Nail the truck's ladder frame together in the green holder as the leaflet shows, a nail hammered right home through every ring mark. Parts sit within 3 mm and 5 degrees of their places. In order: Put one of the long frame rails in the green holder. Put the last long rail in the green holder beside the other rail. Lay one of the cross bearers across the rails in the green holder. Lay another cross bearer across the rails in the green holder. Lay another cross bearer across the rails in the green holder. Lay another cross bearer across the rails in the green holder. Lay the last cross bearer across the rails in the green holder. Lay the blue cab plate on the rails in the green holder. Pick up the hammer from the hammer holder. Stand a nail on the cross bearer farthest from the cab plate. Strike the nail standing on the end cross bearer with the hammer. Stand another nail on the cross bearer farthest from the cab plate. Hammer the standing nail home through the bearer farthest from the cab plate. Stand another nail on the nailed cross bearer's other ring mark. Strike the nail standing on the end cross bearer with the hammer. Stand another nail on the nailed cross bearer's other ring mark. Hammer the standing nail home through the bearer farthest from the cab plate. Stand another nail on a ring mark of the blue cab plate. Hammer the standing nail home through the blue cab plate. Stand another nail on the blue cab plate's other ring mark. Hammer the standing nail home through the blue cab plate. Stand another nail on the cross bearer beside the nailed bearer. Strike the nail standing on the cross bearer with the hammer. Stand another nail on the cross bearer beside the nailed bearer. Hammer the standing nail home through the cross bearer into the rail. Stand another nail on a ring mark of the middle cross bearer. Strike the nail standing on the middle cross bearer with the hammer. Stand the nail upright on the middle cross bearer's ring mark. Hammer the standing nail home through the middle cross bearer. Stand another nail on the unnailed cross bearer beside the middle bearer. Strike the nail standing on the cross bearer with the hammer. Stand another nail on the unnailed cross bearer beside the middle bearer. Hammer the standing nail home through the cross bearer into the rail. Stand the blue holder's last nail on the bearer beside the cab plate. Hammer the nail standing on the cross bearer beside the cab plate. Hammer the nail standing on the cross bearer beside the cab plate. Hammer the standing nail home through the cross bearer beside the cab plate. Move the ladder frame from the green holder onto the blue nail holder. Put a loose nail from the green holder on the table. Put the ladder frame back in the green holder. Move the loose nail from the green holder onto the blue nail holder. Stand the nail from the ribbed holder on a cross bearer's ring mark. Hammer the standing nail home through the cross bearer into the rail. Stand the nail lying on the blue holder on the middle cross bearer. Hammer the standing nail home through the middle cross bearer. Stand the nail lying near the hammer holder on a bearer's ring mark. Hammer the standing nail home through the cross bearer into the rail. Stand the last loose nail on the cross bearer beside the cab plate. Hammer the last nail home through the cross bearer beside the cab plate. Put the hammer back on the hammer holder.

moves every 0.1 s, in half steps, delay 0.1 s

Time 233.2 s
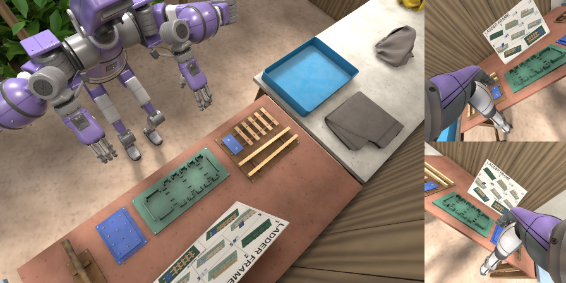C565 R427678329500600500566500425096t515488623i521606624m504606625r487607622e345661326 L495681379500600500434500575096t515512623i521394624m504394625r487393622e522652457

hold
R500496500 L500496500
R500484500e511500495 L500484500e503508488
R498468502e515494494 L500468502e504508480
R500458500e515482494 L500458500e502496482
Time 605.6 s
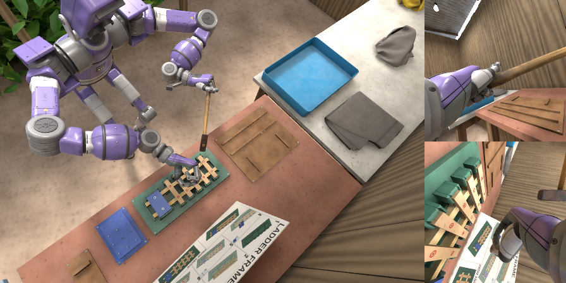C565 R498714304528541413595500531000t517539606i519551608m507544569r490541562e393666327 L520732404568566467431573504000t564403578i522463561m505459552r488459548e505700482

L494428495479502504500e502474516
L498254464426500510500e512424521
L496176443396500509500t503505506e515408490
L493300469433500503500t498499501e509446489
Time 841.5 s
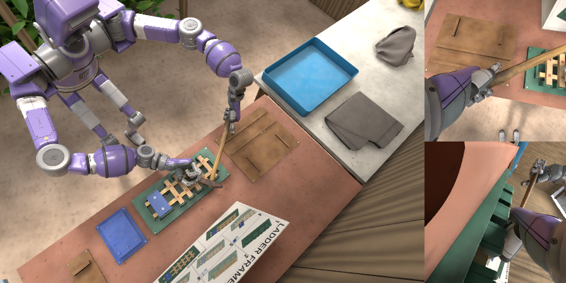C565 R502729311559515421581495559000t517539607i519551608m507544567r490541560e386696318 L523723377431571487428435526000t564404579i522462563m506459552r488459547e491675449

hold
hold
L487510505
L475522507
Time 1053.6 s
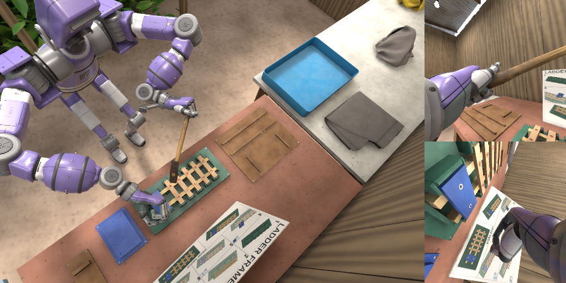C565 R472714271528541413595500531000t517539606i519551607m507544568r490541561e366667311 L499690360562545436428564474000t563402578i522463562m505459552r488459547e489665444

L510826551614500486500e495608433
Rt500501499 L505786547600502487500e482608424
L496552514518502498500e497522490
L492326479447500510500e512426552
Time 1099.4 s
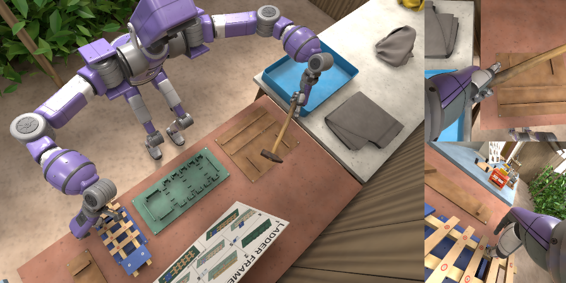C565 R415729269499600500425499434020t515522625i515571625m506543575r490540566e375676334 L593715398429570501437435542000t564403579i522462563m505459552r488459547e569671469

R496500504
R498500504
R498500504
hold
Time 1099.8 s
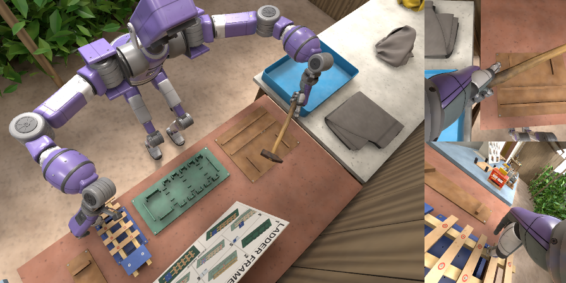C565 R414729270499600500425499434019t515523625i515571625m506543575r490540566e374676335 L593715398429570501437435542000t564403579i522462563m505459552r488459547e569671469

hold
R500496500
R500488500
R506476505500500498500
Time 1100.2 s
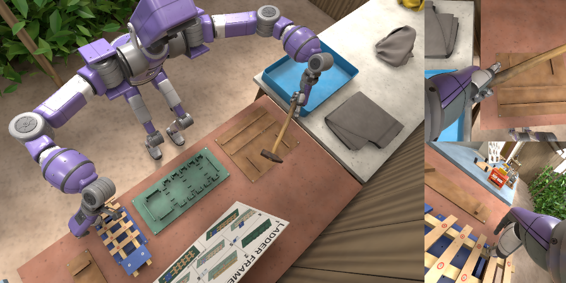C565 R414728270499600500425499434019t515523625i515571625m506543575r490540566e374676335 L593715398429570501437435542000t564403579i522462563m505459552r488459547e569671469

R511470511
R518476518
R522486519
R515492512
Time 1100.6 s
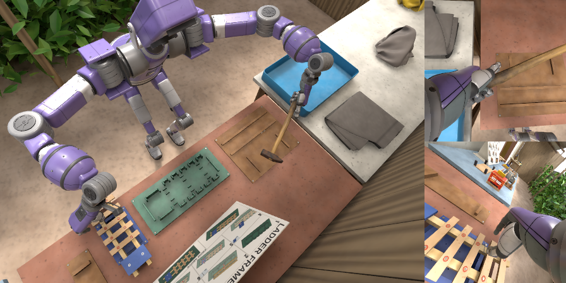C565 R417723273500600500425500434019t515523625i515571625m506543575r490540566e375675335 L593715398429570501437435542000t564403579i522462563m505459552r488459547e569671469

hold
hold
hold
R502510500500490500500t500502499
R504520498500482500500t500508498i501494499m500500498r500500499
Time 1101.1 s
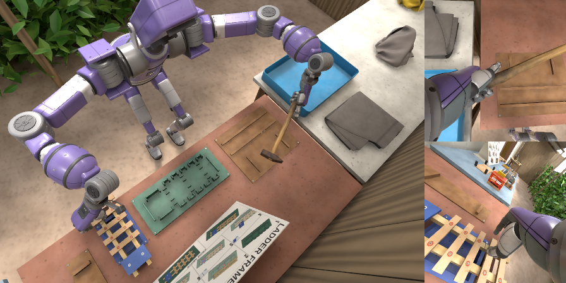C565 R418723274500600500426500433019t515523625i515571625m506543575r490540566e375675335 L593715398429570501437435542000t564403579i522462563m505459552r488459547e569671469

R504522496500480500500t500502500i500499500m500501500r500501500
R504516496500484500500t500506499i500494499m500500499r500500499
R502508498500490500500t499496501i499502501m500500501r500500501
hold
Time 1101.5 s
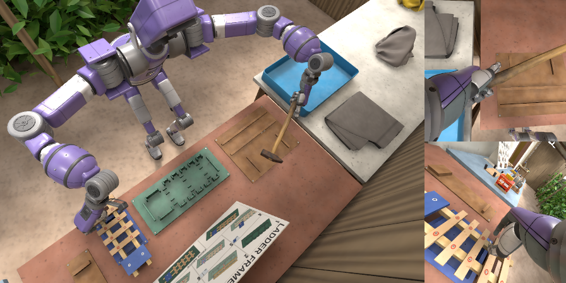C565 R419727273500600500435500424012t515528623i515567624m506543574r490540565e373676336 L593715398429570501437435542000t564403579i522462563m505459552r488459547e569671469

hold
Rt500498500i500501500
hold
hold
R500504500
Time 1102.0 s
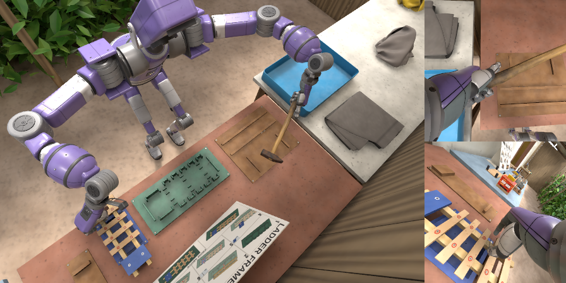C565 R419727273500600500436500424018t515524624i515570625m506543574r490540566e373676336 L593715398429570501437435542000t564403579i522462563m505459552r488459547e569671469

R500510500
R500514500
R500516500
R500516500
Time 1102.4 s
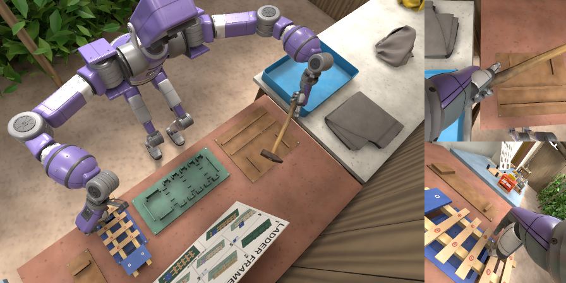C565 R419729273500600500436500424018t515523624i515570625m506543574r490540566e373677335 L593715398429570501437435542000t564403579i522462563m505459552r488459547e569671469

R500512500
R500508500
R500506500
hold
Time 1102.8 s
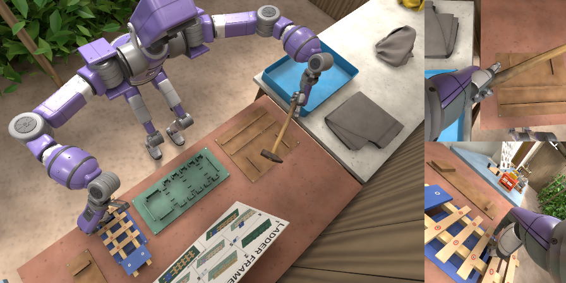C565 R419732273500600500435500424018t515524624i515570625m506543574r490540566e373677335 L593715398429570501437435542000t564403579i522462563m505459552r488459547e569671469

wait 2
Rt500504500i500495500
hold
Rt500504500i500495500
Rt501500500i500499500
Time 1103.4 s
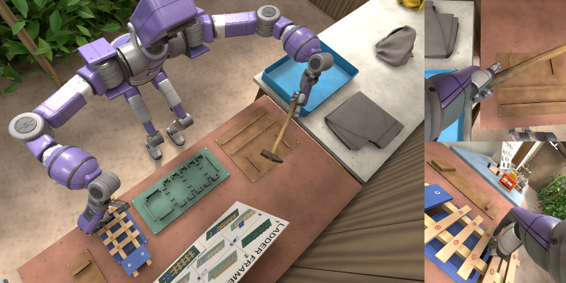C565 R419732273500600500436500424013t515527624i515566625m506543574r490540566e373677335 L593715398429570501437435542000t564403579i522462563m505459552r488459547e569671469

Rt501504499i501495499m500500498r500500498
Rt501505499i501494499m500500497r500500497
Rt500505499m500500497r500500497
Rm500500497r500500497
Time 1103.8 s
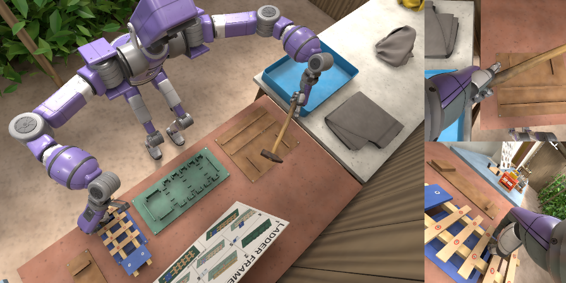C565 R419732273500600500436500424007t516530623i516561625m507543572r490540564e373677335 L593715398429570501437435542000t564403579i522462563m505459552r488459547e569671469

Rt500503500i500498500m500500497r500500497
Rt499498501i499504501m500500502r500500503
Ri499505501m500500505
Rt499497501
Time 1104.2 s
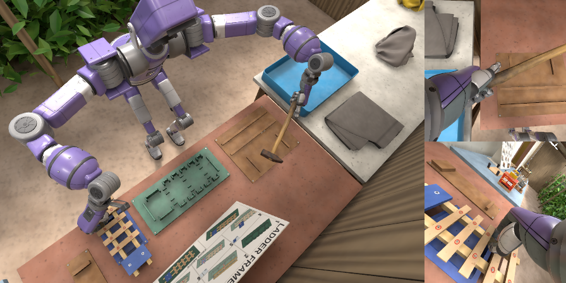C565 R419732273500600500436500424006t515531624i516561625m507543571r490540564e373677335 L593715398429570501437435542000t564403579i522462563m505459552r488459547e569671469

hold
hold
R498500498t500495500i500505500
R496500498
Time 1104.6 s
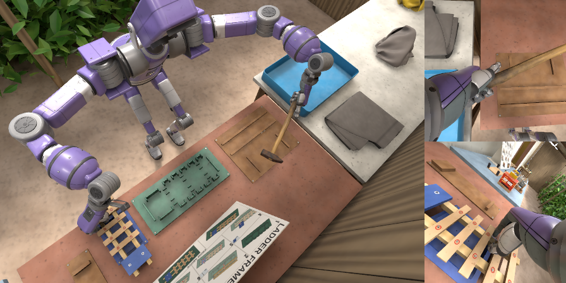C565 R419732273500600500436500424011t515528625i515565626m507543575r490540566e373677335 L593715398429570501437435542000t564403579i522462563m505459552r488459547e569671469

R496500498
R494500495
Rt500499500
R496500498
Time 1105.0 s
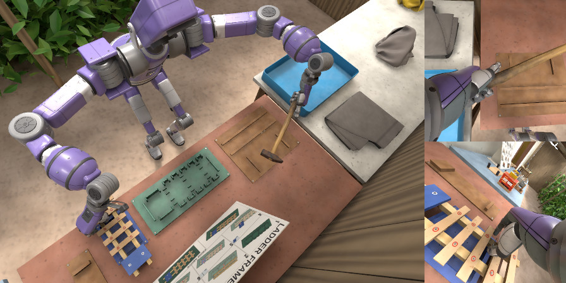C565 R418732272500600500435500424017t515524624i515569626m507543575r490540566e373678335 L593715398429570501437435542000t564403579i522462563m505459552r488459547e569671469

hold
hold
hold
R500498502500506500500
R500498502500510500500
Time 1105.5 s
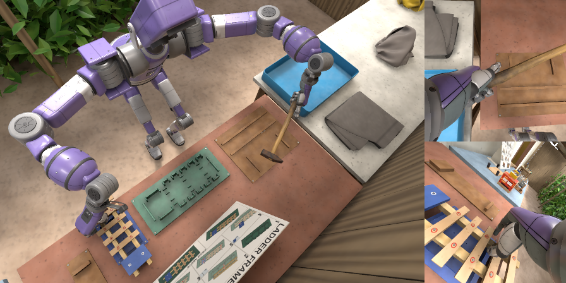C565 R418732272500600500435500424017t515524624i515569626m507543575r490540566e373678335 L593715398429570501437435542000t564403579i522462563m505459552r488459547e569671469

R500498504500514500500e509490493
R500500504500516500500
R500500504500514500500
R500500502500510500500
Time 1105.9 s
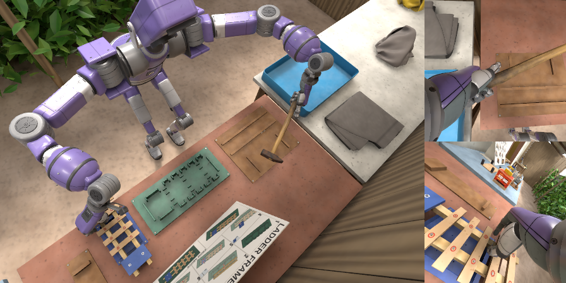C565 R418732273500600500427500431017t515524624i515569626m507543575r490540566e375676334 L593715398429570501437435542000t564403579i522462563m505459552r488459547e569670469

R500498500500506500500
R500500500
hold
hold
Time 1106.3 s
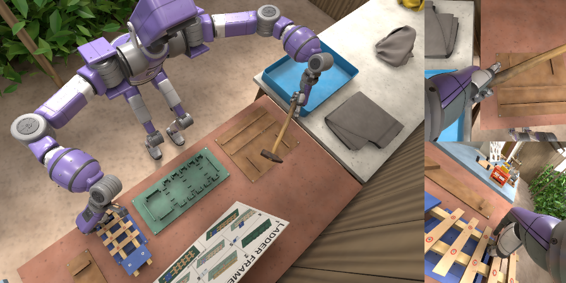C565 R418731273500600500425500434017t515524624i515569626m507543575r490540566e376676334 L593715398429570501437435542000t564403579i522462563m505459552r488459547e569670469

hold
R500500502500502500500
R500500502500504500500t500503500i499497500
R500500500i500497499m500500499
Rt501507499i501494499m500500497r500500498
